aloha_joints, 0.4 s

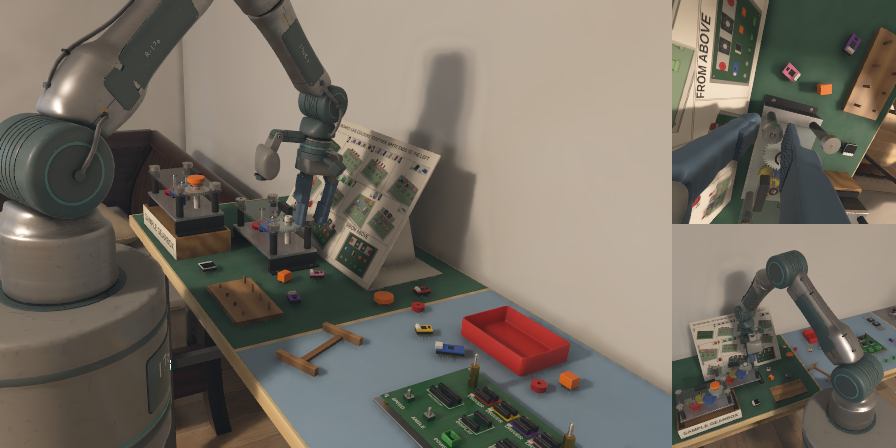R joints -47 41 97 5 49 -70, 392 412 903, -14 -5 -99, -90 -40 15, 30. Torso joints 199. Base. Camera 326 -850 1363, 10 93 -35, 99 -9 5
[-0.822, 0.722, 1.689, 0.084, 0.862, -1.229, 0.34, 0.199, 0.000, 0.000, 0.000]

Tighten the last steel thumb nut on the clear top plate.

[-0.856, 0.724, 1.686, -0.084, 0.866, -1.987, 0.34, 0.199, 0.000, 0.000, 0.000]
